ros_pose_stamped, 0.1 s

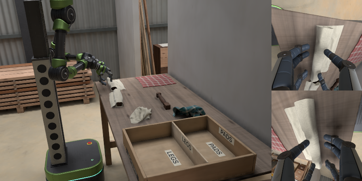R 353 -36 51, 37 8 -92, -93 7 -37, 38, tips 0 -28 145, 12 27 147, -12 27 147. L 358 76 51, 37 -11 -92, 93 1 37, 38, tips 0 28 146, 12 -27 146, -12 -27 147. Base. Camera 104 -1969 685, 23 91 -35, 97 -26 -4
right_pose: {position: {x: 0.3527, y: -0.0360, z: 0.0508}, orientation: {x: -0.673, y: 0.713, z: -0.099, w: 0.168}}
right_gripper: {position: 0.0382}
right_thumb: {thumb_x: 0.0000, thumb_y: -0.0283, thumb_z: 0.1453}
right_index: {index_x: 0.0115, index_y: 0.0268, index_z: 0.1468}
right_middle: {middle_x: -0.0115, middle_y: 0.0273, middle_z: 0.1468}
left_pose: {position: {x: 0.3576, y: 0.0763, z: 0.0507}, orientation: {x: 0.696, y: 0.691, z: 0.094, w: 0.171}}
left_gripper: {position: 0.0383}
left_thumb: {thumb_x: 0.0000, thumb_y: 0.0282, thumb_z: 0.1457}
left_index: {index_x: 0.0115, index_y: -0.0271, index_z: 0.1463}
left_middle: {middle_x: -0.0115, middle_y: -0.0274, middle_z: 0.1467}
base: {forward: 0.0000, left: 0.0000, turn_left: 0.000}

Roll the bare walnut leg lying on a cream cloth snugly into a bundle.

right_pose: {position: {x: 0.3546, y: -0.0364, z: 0.0511}, orientation: {x: -0.684, y: 0.719, z: -0.043, w: 0.117}}
right_gripper: {position: 0.0386}
right_thumb: {thumb_x: 0.0000, thumb_y: -0.0286, thumb_z: 0.1453}
right_index: {index_x: 0.0115, index_y: 0.0265, index_z: 0.1468}
right_middle: {middle_x: -0.0115, middle_y: 0.0274, middle_z: 0.1463}
left_pose: {position: {x: 0.3587, y: 0.0764, z: 0.0510}, orientation: {x: 0.708, y: 0.696, z: 0.043, w: 0.117}}
left_gripper: {position: 0.0390}
left_thumb: {thumb_x: 0.0000, thumb_y: 0.0277, thumb_z: 0.1450}
left_index: {index_x: 0.0115, index_y: -0.0272, index_z: 0.1463}
left_middle: {middle_x: -0.0115, middle_y: -0.0273, middle_z: 0.1467}
base: {forward: 0.0002, left: 0.0000, turn_left: 0.000}
